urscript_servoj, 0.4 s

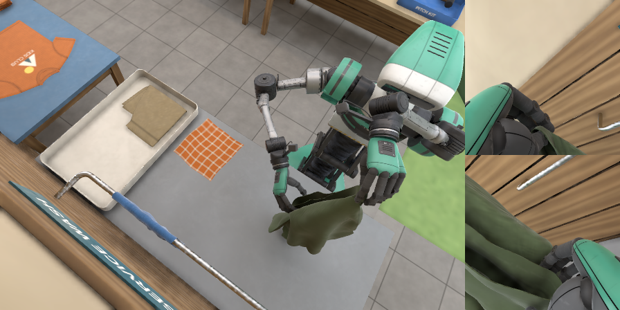R joints 67 59 -52 106 -88 32 -115, 578 -95 336, 6 94 -34, 100 -6 0, 45, tips 15 18 124, 21 77 125, 4 79 125, -13 76 122, -28 78 109. L joints 139 -9 -85 41 47 -87 57, 610 -29 661, 62 25 -75, -72 -20 -66, 0, tips 13 -48 121, 22 -54 125, 2 -55 125, -12 -48 122, -27 -50 109. Torso joints 254. Base. Camera 925 -212 1234, -37 -18 -91, -56 83 6
servoj([1.1746, 1.0283, -0.9074, 1.8464, -1.5383, 0.5588, -2.0150]) # right
rq_move(135) # right
set_thumb([0.015, 0.018, 0.124]) # right
set_index([0.021, 0.077, 0.125]) # right
set_middle([0.004, 0.079, 0.125]) # right
set_ring([-0.013, 0.076, 0.122]) # right
set_little([-0.028, 0.078, 0.109]) # right
servoj([2.4291, -0.1535, -1.4833, 0.7213, 0.8239, -1.5107, 0.9907]) # left
rq_move(255) # left
set_thumb([0.013, -0.048, 0.121]) # left
set_index([0.022, -0.054, 0.125]) # left
set_middle([0.002, -0.055, 0.125]) # left
set_ring([-0.012, -0.048, 0.122]) # left
set_little([-0.027, -0.050, 0.109]) # left
set_torso([0.254])
set_base([0.000, 0.000, 0.0000])

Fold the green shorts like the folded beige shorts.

servoj([1.1743, 1.0294, -0.9074, 1.8477, -1.5384, 0.5584, -2.0144]) # right
rq_move(197) # right
set_thumb([0.016, 0.034, 0.122]) # right
set_index([0.021, 0.067, 0.124]) # right
set_middle([0.004, 0.073, 0.124]) # right
set_ring([-0.013, 0.070, 0.122]) # right
set_little([-0.028, 0.072, 0.109]) # right
servoj([2.4305, -0.1544, -1.4827, 0.7203, 0.8239, -1.5121, 0.9897]) # left
set_thumb([0.020, -0.076, 0.103]) # left
set_index([0.019, -0.032, 0.115]) # left
set_middle([0.004, -0.043, 0.119]) # left
set_ring([-0.012, -0.048, 0.121]) # left
